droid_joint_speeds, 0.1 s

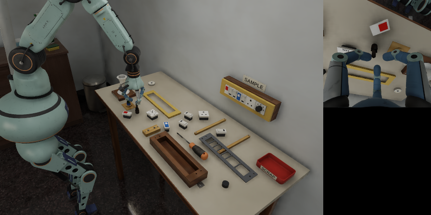R joints 30 30 113 8 31 -116, 377 -228 870, 0 0 -100, 17 98 0, 29, tips 0 -22 132, 20 11 133, -20 11 133. Torso joints 279. Base. Camera -70 -1150 1529, 45 69 -57, 83 -55 0

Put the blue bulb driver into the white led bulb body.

[-0.34, -0.25, 0.32, -0.05, -0.10, 0.38, 0.80, 0.000, 0.000, 0.000, 0.000, 0.000, 0.000, 0.000, 0.000, 0.000, 0.000, 0.000, 0.000, 0.00]
